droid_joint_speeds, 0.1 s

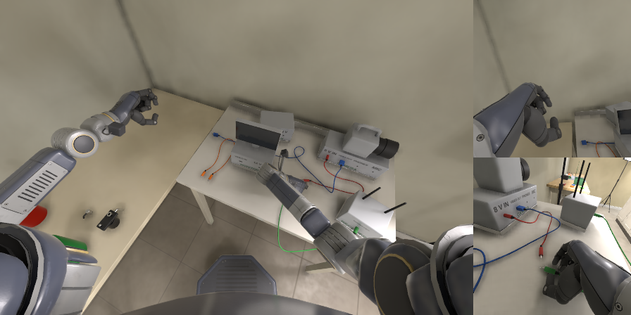R joints 18 22 -55 58 -22 -93 162, 476 -262 16, 43 -22 -87, -45 -89 0, 10, tips 17 29 106, 17 65 108, 6 43 74, -9 41 66, -21 39 60. L joints 84 68 -95 104 82 -14 10, 558 254 372, 50 -50 -71, -82 -1 -57, 12, tips 17 -28 107, 18 -66 108, 6 -43 74, -10 -40 66, -21 -39 60. Torso joints 778. Base. Head 0 56. Camera 104 2 777, 56 0 -83, 0 -100 0

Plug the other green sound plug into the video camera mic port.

[-0.04, 0.01, -0.02, -0.21, 0.03, 0.17, 0.12, 0.90, 0.000, 0.000, 0.000, 0.000, 0.000, 0.000, 0.000, 0.000, 0.000, 0.000, 0.000, 0.000, 0.000, 0.000, 0.000, 0.00, 0.00, -0.01, -0.01, 0.02, 0.01, -0.02, 0.87, 0.000, 0.000, 0.000, 0.000, 0.000, 0.000, 0.000, 0.000, 0.000, 0.000, 0.000, 0.000, 0.000, 0.000, 0.000, 0.003, 0.000, 0.000, 0.00, 0.00, 0.00]
